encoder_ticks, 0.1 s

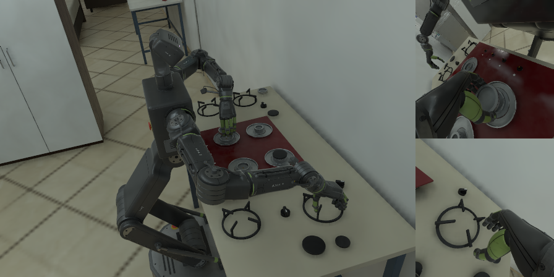R joints 110 89 -121 94 90 -42 1, 458 -508 82, 0 1 -100, 100 7 0, 58, tips 15 10 125, 21 84 126, 4 83 126, -13 84 122, -28 85 109. L joints 87 52 -95 135 100 -52 -28, 265 71 105, 1 0 -100, 27 96 1, 67, tips 15 -7 125, 21 -89 125, 4 -89 126, -13 -83 122, -27 -85 109. Torso joints 397. Base. Camera -53 -1255 983, 14 82 -56, 96 -24 -11
3297,3060,676,3116,3068,1570,2059,58,15,10,125,21,84,126,4,83,126,-13,84,122,-28,85,109,3043,2637,966,3583,3186,1451,1725,67,15,-7,125,21,-89,125,4,-89,126,-13,-83,122,-27,-85,109,397,0,0,2048

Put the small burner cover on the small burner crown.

3258,3037,682,2974,3219,1591,1869,58,15,10,125,21,84,126,4,83,125,-13,83,122,-28,85,109,3041,2637,968,3579,3194,1451,1717,52,15,-25,123,20,-77,125,4,-83,125,-12,-82,122,-27,-85,109,397,0,0,2048
